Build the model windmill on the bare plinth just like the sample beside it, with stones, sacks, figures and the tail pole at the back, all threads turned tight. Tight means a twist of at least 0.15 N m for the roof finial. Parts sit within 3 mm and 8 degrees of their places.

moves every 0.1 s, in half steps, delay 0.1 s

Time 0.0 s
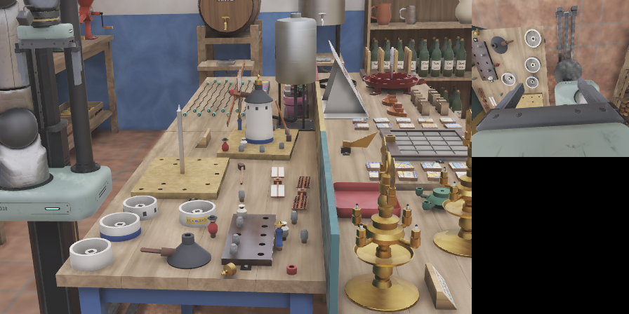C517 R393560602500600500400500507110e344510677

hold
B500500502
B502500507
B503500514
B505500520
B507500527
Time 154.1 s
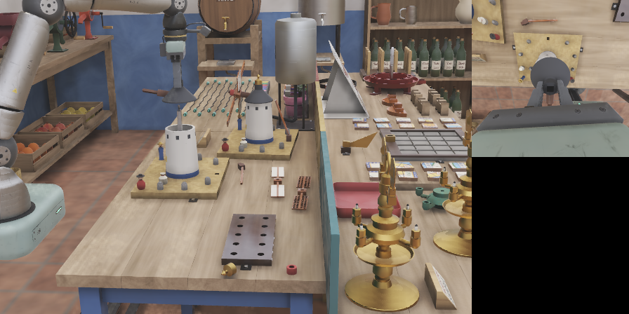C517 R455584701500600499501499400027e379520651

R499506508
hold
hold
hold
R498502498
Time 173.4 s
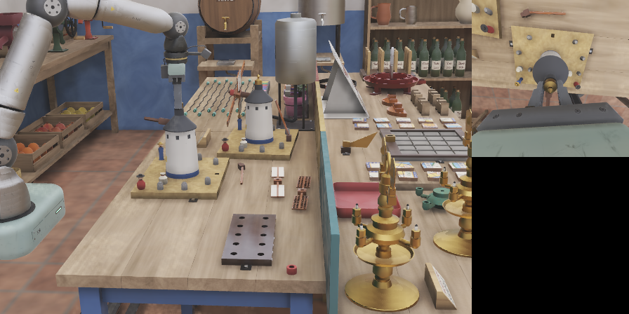C517 R454599703499600500497500400025e379522656

R502498498498604500500
R502498498498604500500
R500498496498606500500
R500498496498606500500
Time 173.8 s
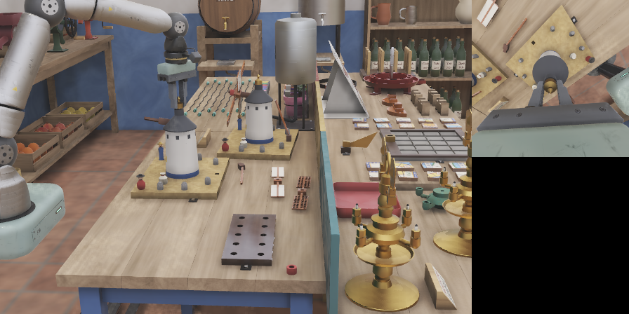C517 R454599703499600501426500432025e377522659

R500498496498606500500
R500498496498604500500
R498498496498606502500e487508523
R498498496498606502500
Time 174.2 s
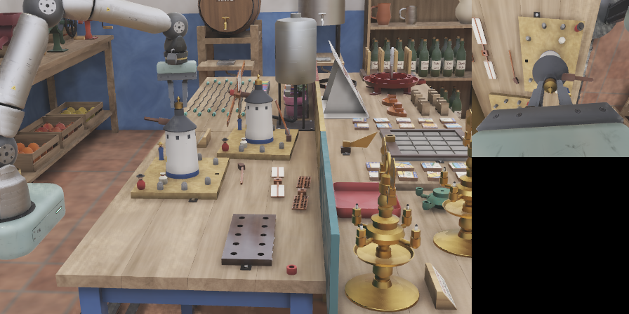C517 R454599704500600501400500505025e375523662

R498498496498604502500
R498498496498598502500
R498498496498562502500
hold
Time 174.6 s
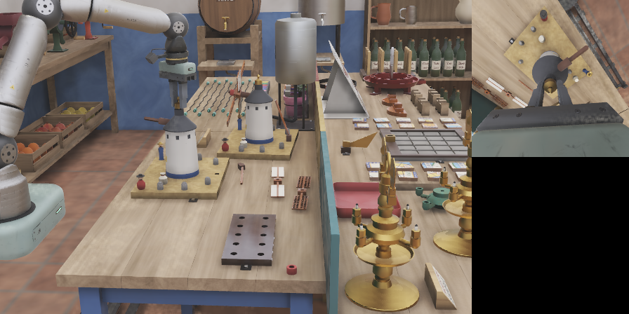C517 R454599703500600501433499574025e373525667

R496498498500502500500
hold
hold
R500500500500500500500
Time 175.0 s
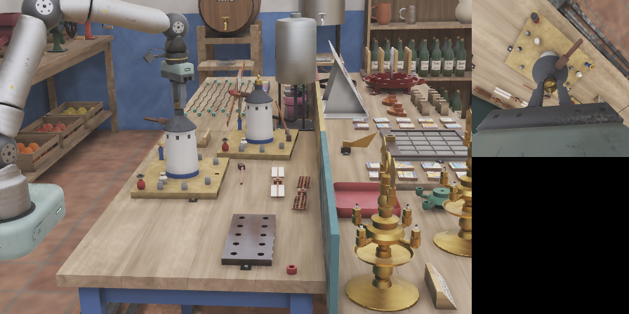C517 R454599703500600501441499581025e373525667

hold
hold
hold
R498500500500498500510
R498500500500500500509
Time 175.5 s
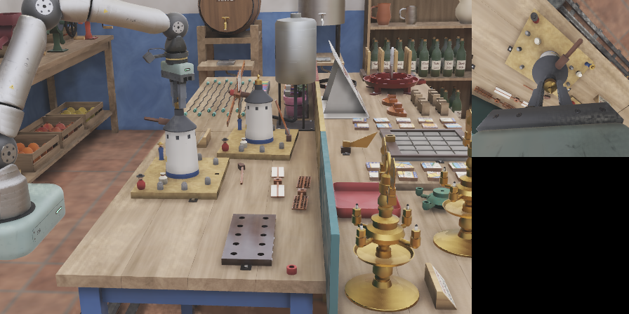C517 R454599703500600501441499581025e373525667

R500500500500496500500
R500500498500462502500
R498498498500418502500
R498498498500396500500
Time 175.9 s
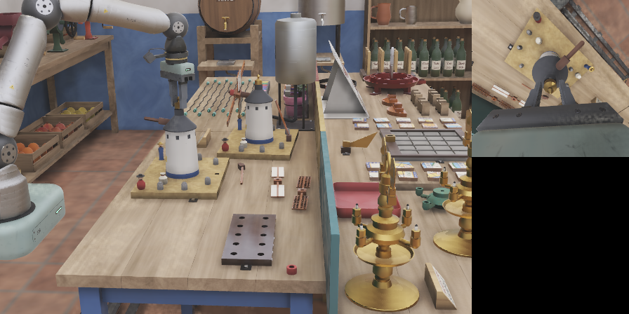C517 R454599703499600500432499573034e373524667

R500500500500392498500
R500500500500392500500
R500500500502392500500
R500500500502392500500
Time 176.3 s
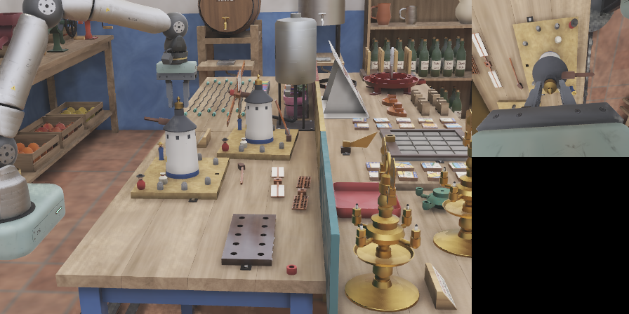C517 R454599703499600500400500501034e375523662

R500500500500392500500
R500500500500390500500
R500500500500390500500
R500500500502392500500
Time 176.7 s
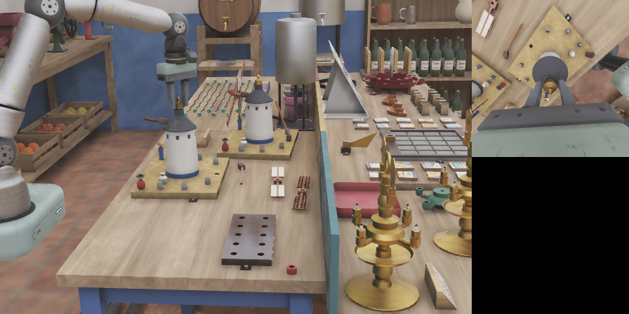C517 R454599703499600500440500420034e378522657

R500500500502392500500e505498491
R500500498500392500500
R500500502500392500500
R502500500500392500500
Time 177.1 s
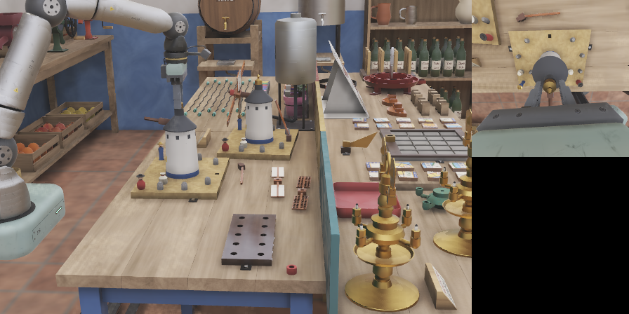C517 R454599703499600500507500400034e379522656

R500498500502392500500
R498498500502392500500
R500500498500392498500
R500500500500392498500
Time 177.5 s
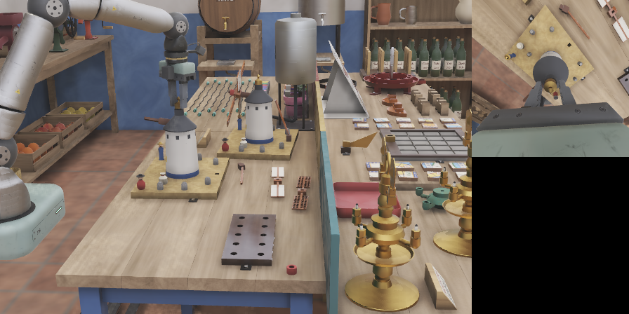C517 R454599703499600500578501438034e382522652

R500500500500392500500
R500500500500392500500
R500500500500390500500
R500500500502392500500
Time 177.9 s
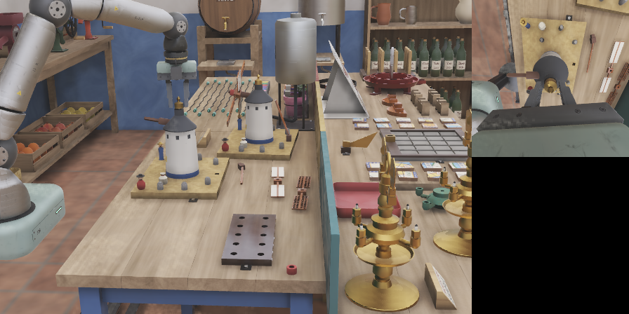C517 R454599703500600500599500515034e384522649

R500500500502392500500e507502493
R500500500500392500500
R500500502500392500500
R502500498500392500500
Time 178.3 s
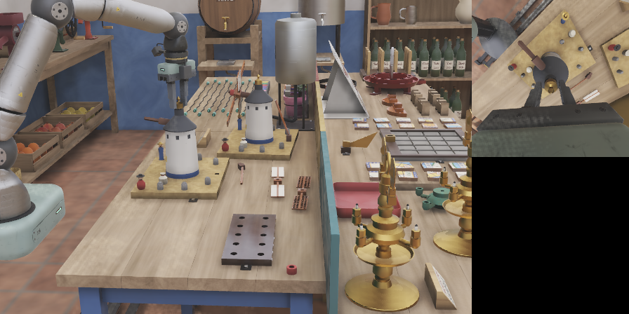C517 R454599703499600500556500583034e386522647

R500500500502392498500
R500500500502390500500
R500500500500394500500
R500502500500428500500
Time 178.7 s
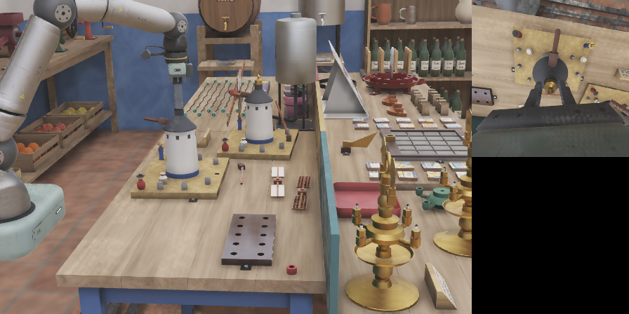C517 R454599703499600500477500597034e388523644

hold
R500500500500496500500
hold
R500500500500500500466
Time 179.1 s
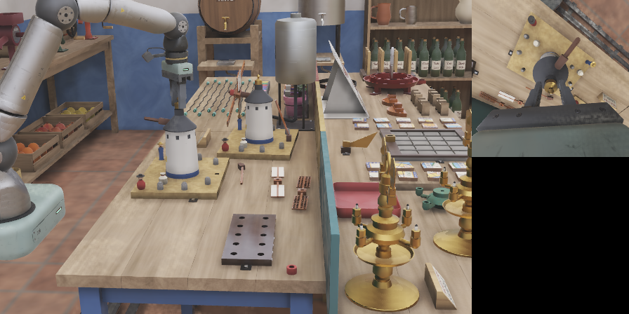C517 R454599703499600500447500585034e389523642

R500500500
hold
hold
R500500500500504500500
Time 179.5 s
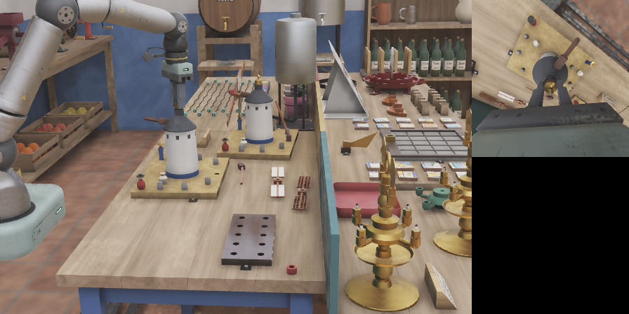C517 R454599703499600500447500585025e389523642

R500500500500538500500
R500500500500580500500
R500500500500602500500
R500500498500608500500
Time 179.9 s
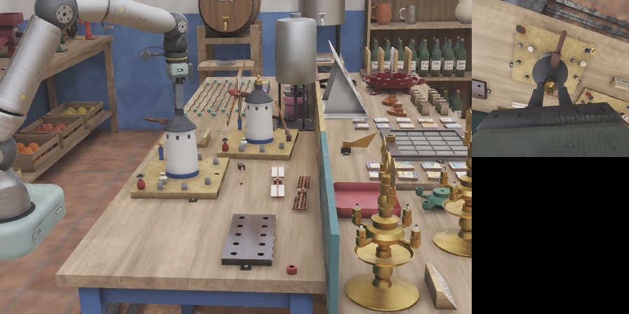C517 R454599703499600500485500599025e388523643

R500500498500608500500
R500500498500610500500
R500500498498608502500e486498518
R500500498498608502500
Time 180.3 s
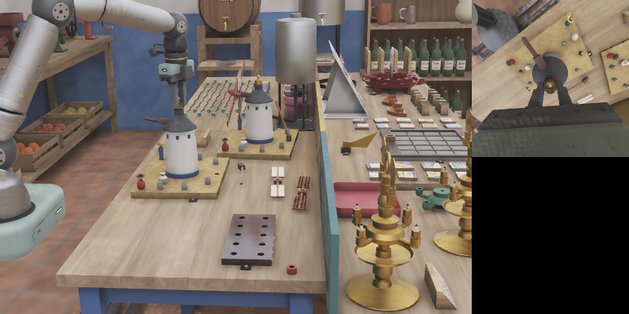C517 R454599703500600501570500572025e385522647

R500500498498608500500
R500500498498610500500
R500500498498610502500
R498500498500610502500
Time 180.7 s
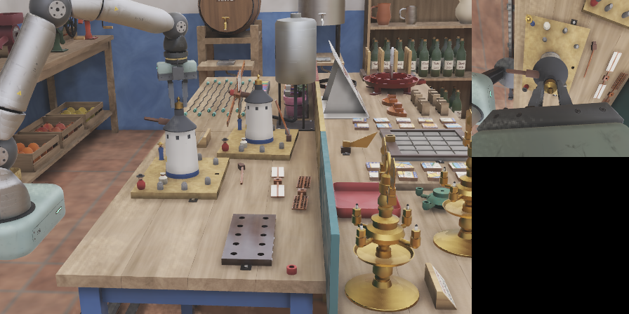C517 R454599703500600500600500507025e383522650

R498500498500608502500
R498500498498608502500
R498500498498608502500
R498498498500610502500
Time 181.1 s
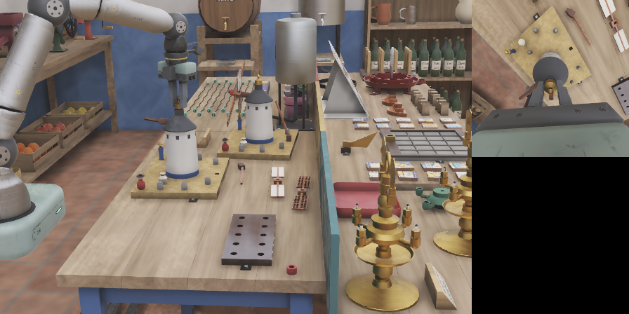C517 R454599703500600500573500432025e382522652

R498498498500608502500
R498498498500608502500
R498498498500610502500e488502519
R498498498498610500500
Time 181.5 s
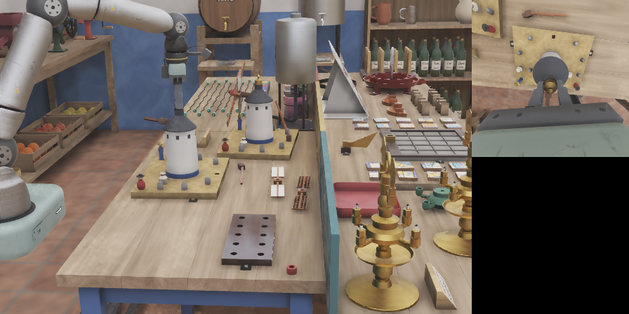C517 R454599703500600501488501401025e379522656

R498498498498608500500
R498498500500608502500
R498498500500608502500
R498498500500608500500
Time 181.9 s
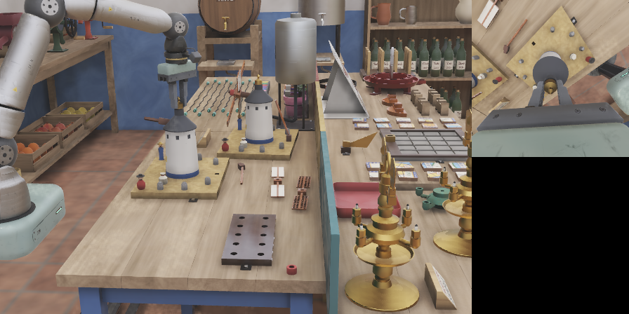C517 R454599703500600501419500441025e377523659

R498498500498608500500
R498498500498610502500
R498498500500610502500
R498498500500608500500e487506523
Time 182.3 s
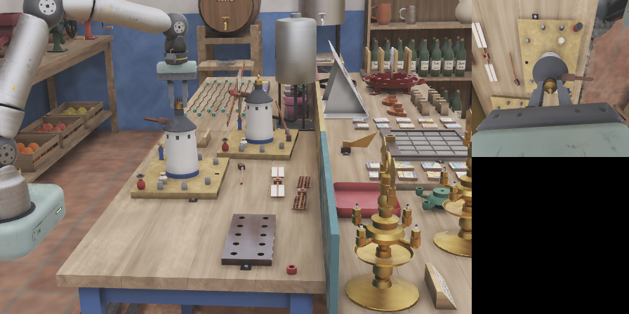C517 R454599703500600500400500510025e375523662

R500498500500608500500
R500498500500606502500
R500498500500570502500
R500498500500528500500
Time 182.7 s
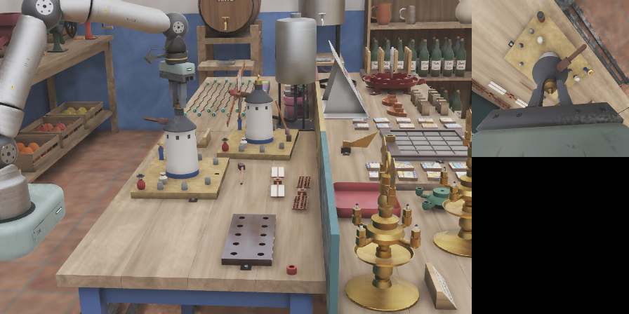C517 R454599703499600501436499577025e373524666

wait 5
R500496500
hold
hold
R500496500500500500510
R500496500500500500509
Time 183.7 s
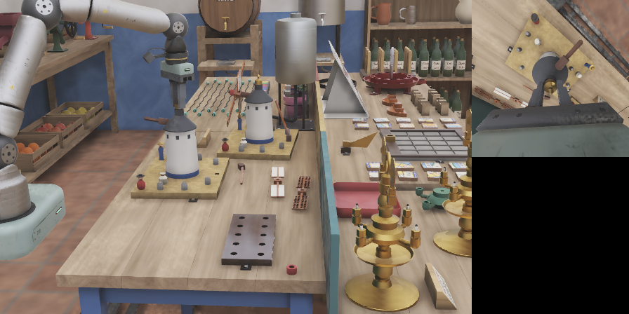C517 R454599703499600501440499580025e373525667

hold
hold
R500502500500482500500
R500502500500440500500
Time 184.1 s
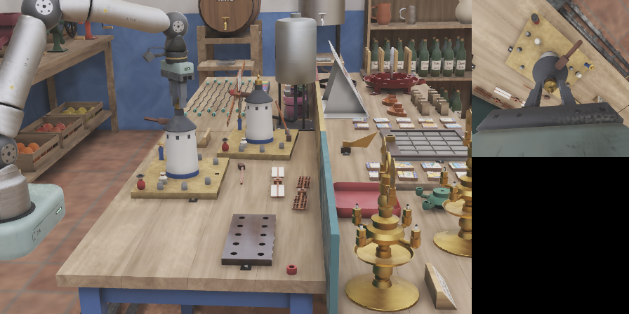C517 R454598703500600501439499579034e373525667

R500500498500406500500
R500498498500394500500
R500498500500392500500
R500500502500390500500
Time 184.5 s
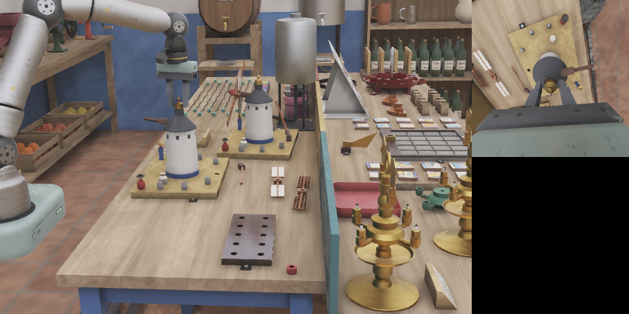C517 R454598703499600500402499522034e375524663

R500500500502390500500
R500500500502392500500
R500500500500392500500
R500500500500392500500
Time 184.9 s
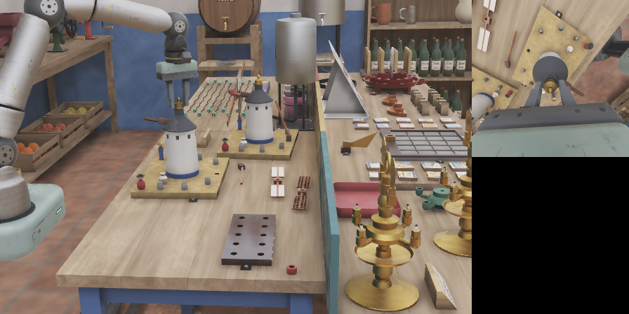C517 R454598703499600500418500443034e377523659

R500500500502392500500e505496491
R500500498502392500500
R498500502500392500500
R500500500500392500500
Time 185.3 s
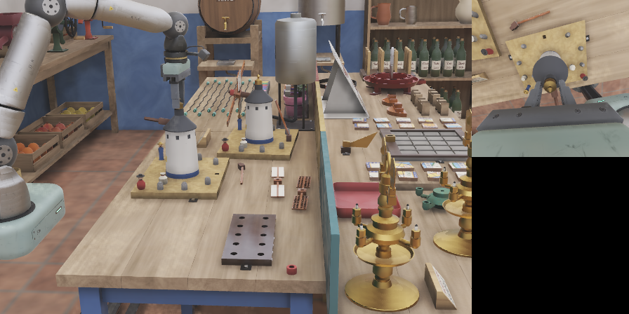C517 R454598703499600500486500401034e379522657

R500500500500390500500
R500500500502390500500
R500500500502392500500
R500500500500392498500
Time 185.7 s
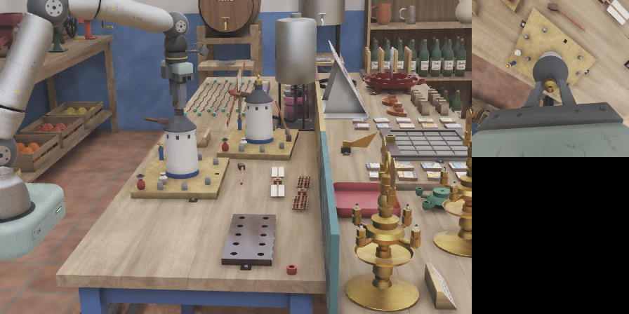C517 R454599703499600500564501423034e381522653

R500500500500392498500
R500500500500392500500
R500500500500392500500
R500500500500390500500
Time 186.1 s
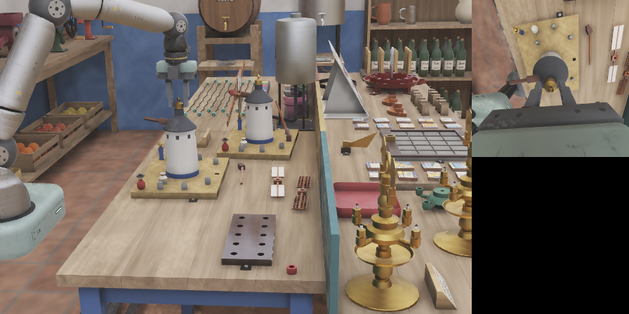C517 R454599703500600500600500494034e383522650

R500500500502392500500
R502500500502392500500e505502493
R500500500500392500500
R498500500500392500500
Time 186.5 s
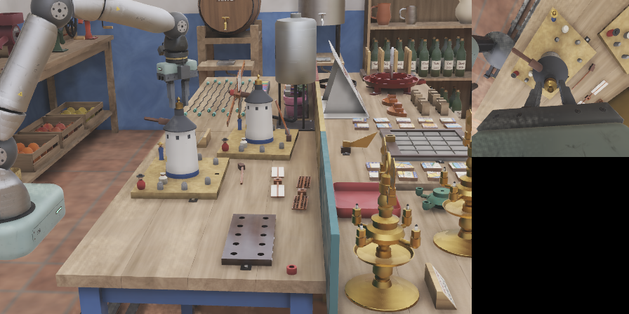C517 R454599703499600500572500570034e385522648

R500500498500392500500
R500500500502390500500
R500500502502390500500
R500500500500392498500
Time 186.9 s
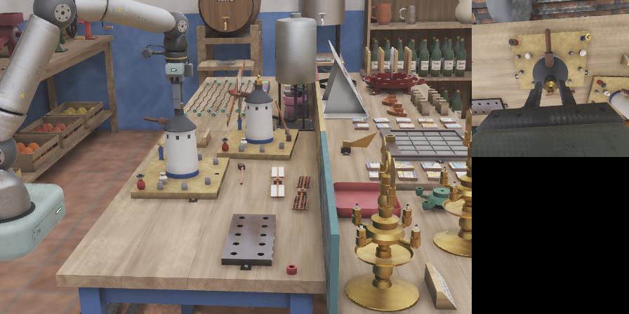C517 R454598703499600500486500599034e388522644

R500500500500410498500
R500500500500452500500
hold
hold
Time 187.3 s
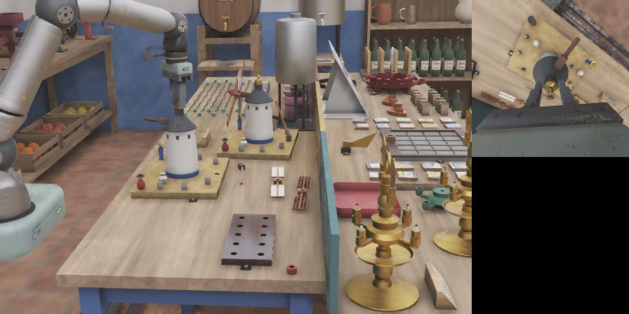C517 R454599703500600500447500585034e389523642

R500500500502500500500
hold
R500500500500500500466
hold
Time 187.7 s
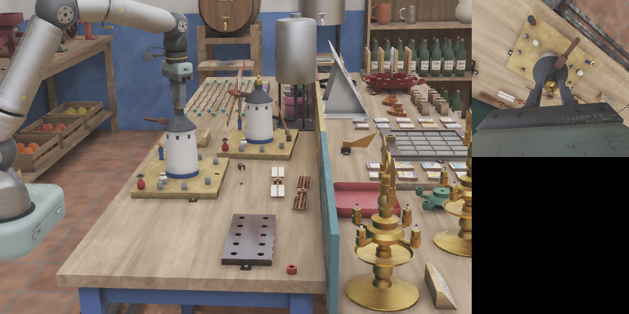C517 R454598703500600501447499585034e389523642

hold
hold
R500500500500518500500
R500500500500560500500
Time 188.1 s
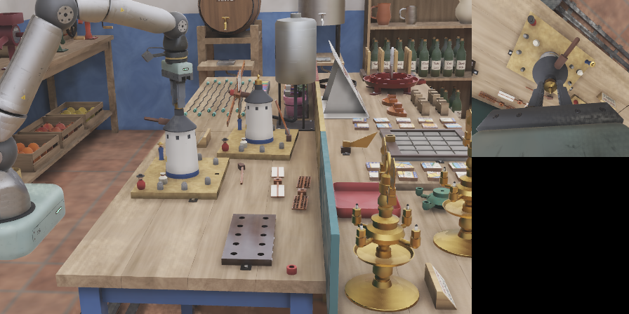C517 R454598703500600500449499586025e389523642

R500500500500594500500
R500500498500606502500
R500500498500608502500
R500500498498608500500
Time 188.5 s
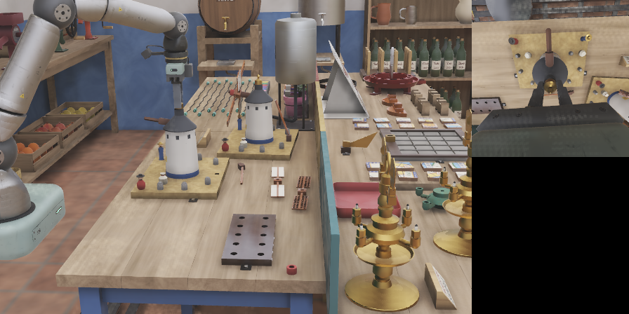C517 R454599703499600501515499599025e387522644

R500500498498608500500
R500500498498610502500e486498518
R500500498498610502500
R500500498498608502500
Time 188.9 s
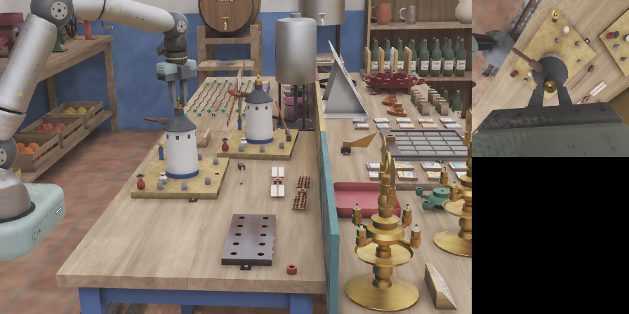C517 R454599703500600501583500555025e385522648

R500500498498608502500
R500500498498610502500
R498500498498610500500
R498500498498608500500
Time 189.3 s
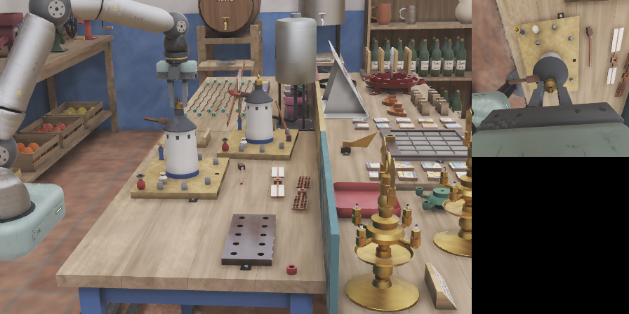C517 R454599703500600500597500476025e383522651

R498500498500608502500
R498500498500608502500
R498500498500608502500
R498500498498610502500
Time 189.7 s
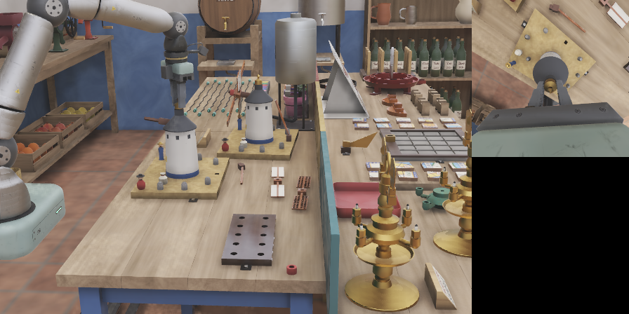C517 R454599703500600501549501413025e381522653

R498500498498610502500
R498500498498608500500e488502519
R498500498500608500500
R498498498500610502500
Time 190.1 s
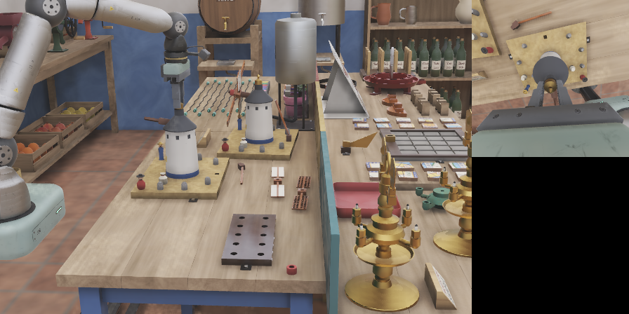C517 R454599703500600500469500405025e379522656

R498498498500610502500
R498498498498608500500
R498498500498608500500
R498498500498608502500
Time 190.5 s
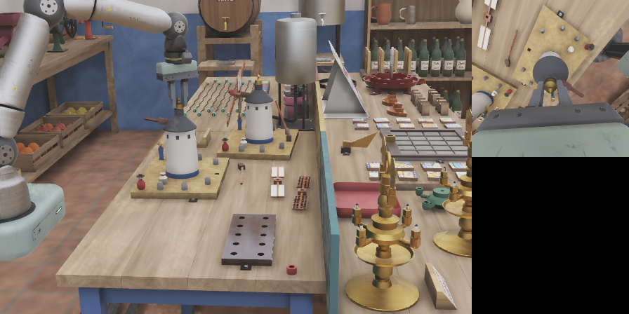C517 R454599703500600501409500459025e377522659

R498498500500608502500e489506523
R500498498500610502500
R500498498498608500500
R500498498498608500500
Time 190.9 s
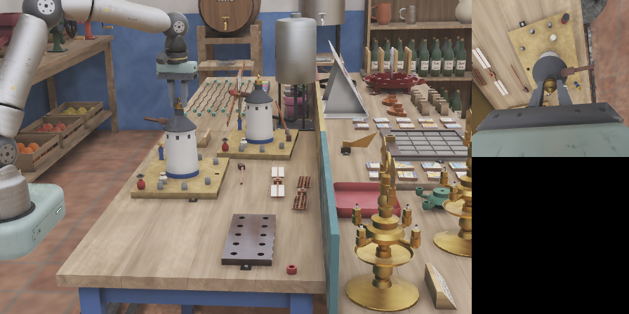C517 R454599703499600501408499539025e374523663

R500498500500592500500
R500498500500550500500
hold
hold
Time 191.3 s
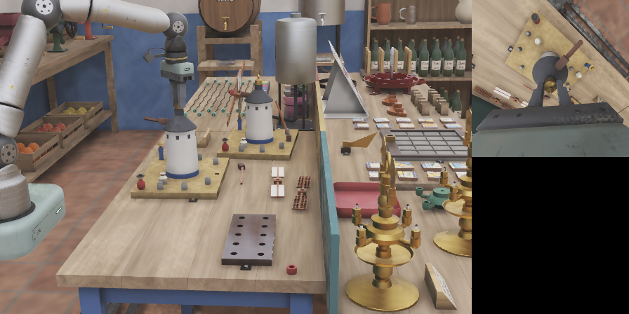C517 R454599703500600501440499580025e373524667

R500498498500500500510
R500498498500500500509
R500500500500496500500
R500502502500462500500
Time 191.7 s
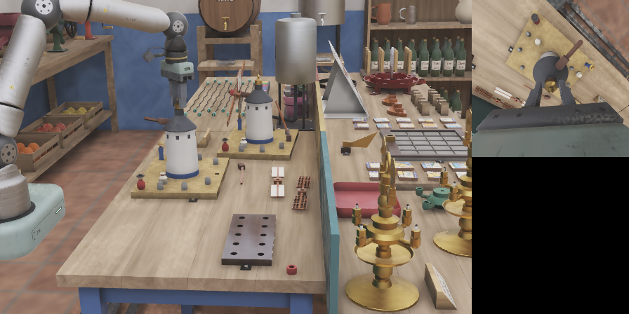C517 R454598703500600501440499580034e373524666

R500500500500420500500
R500500498500396500500
R498500500500392500500
R498500500500392500500
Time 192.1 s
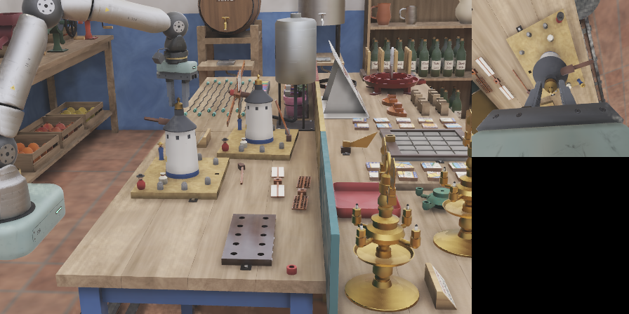C517 R454599703500600500405500531034e374523664

R500500500500392500500
R500500500502392500500
R500500500502392500500
R500500500500390500500e507498491
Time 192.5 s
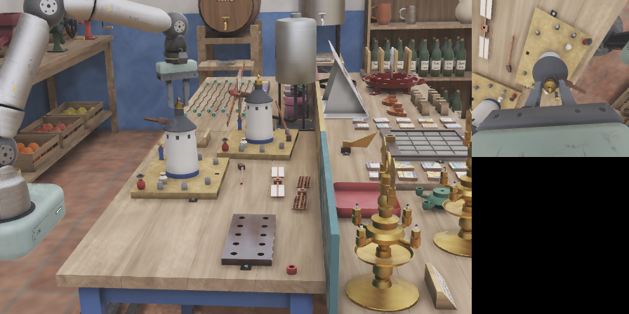C517 R454598703499600501412500452034e377522659

R500500502500390500500
R500500502500392500500
R500500498500392500500
R500500500502392500500
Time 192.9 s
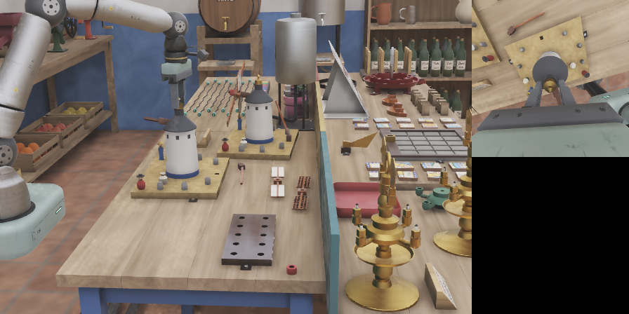C517 R454599703499600500476500403034e379522657

R500500500502392500500
R500500500500392500500
R500500500500392498500
R500500500500392500500
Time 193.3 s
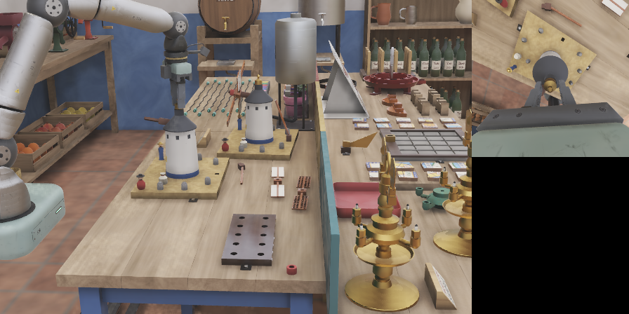C517 R454599703499600500555500417034e381522653

R500500500500392500500
R500500500502392500500e505500493
R500498500502390500500
R500500502500390500500
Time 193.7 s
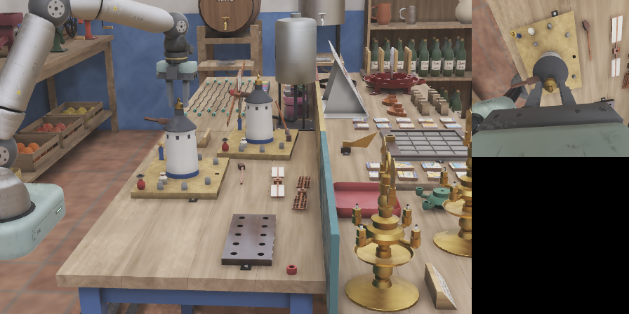C517 R454598703499600501599501484034e383522651

R502502500500392498500
R500500498500392498500
R498498500500392500500
R500500500500392500500
